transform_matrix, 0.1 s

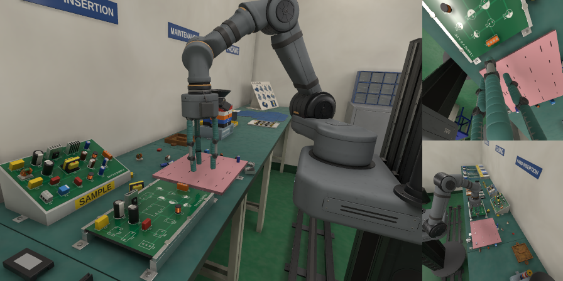R 415 82 93, -8 1 -100, 98 18 -7, 50. Base. Camera 152 669 353, 36 -89 -28, -92 -39 5
matrix: -0.182 0.980 -0.076 0.415 0.983 0.183 0.005 0.082 0.019 -0.074 -0.997 0.093; gripper: 0.050
base: 0.000 0.000 0.000

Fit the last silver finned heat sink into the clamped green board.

matrix: -0.233 0.970 -0.065 0.389 0.972 0.234 -0.004 0.030 0.012 -0.064 -0.998 0.093
